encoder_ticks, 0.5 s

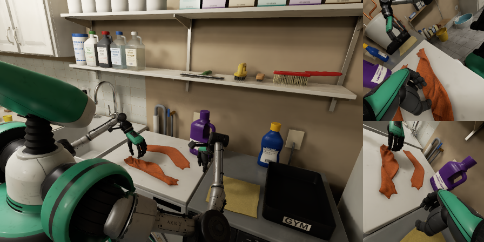R joints 55 45 -28 92 72 -81 -19, 574 -239 969, 0 1 -100, 72 69 0, 34, tips 15 22 124, 21 71 125, 4 71 125, -13 72 122, -27 74 109. L joints 55 30 -29 78 79 -94 -62, 550 165 907, 1 -1 -100, -2 100 -1, 35, tips 15 -22 124, 21 -72 125, 4 -71 125, -13 -72 122, -28 -74 109. Torso joints 243. Base. Camera -155 -549 1510, 80 48 -37, 52 -85 3
2669,2563,1728,3094,2865,1128,1837,34,15,22,124,21,71,125,4,71,125,-13,72,122,-27,74,109,2677,2389,1715,2931,2947,976,1342,35,15,-22,124,21,-72,125,4,-71,125,-13,-72,122,-28,-74,109,243,0,0,2048

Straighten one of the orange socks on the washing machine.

2670,2563,1727,3094,2863,1127,1839,34,15,22,124,21,71,125,4,71,125,-12,72,122,-27,74,109,2660,2387,1711,2919,2940,995,1321,34,15,-22,124,21,-71,125,4,-71,125,-13,-72,122,-28,-73,109,243,0,0,2048
